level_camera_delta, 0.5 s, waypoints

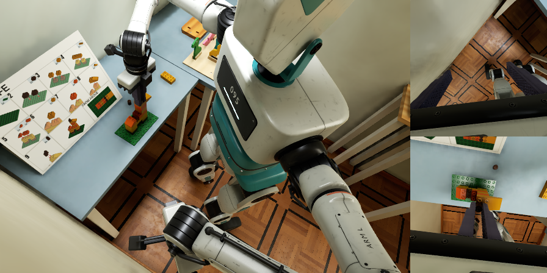R -114 768 544, 0 100 0, 52 0 86, 14. L 39 692 62, 0 100 0, -33 0 94, 128. Base. Camera 927, 14 87 47, 99 -16 0

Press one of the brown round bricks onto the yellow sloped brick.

R500500500500500500515 L499500500
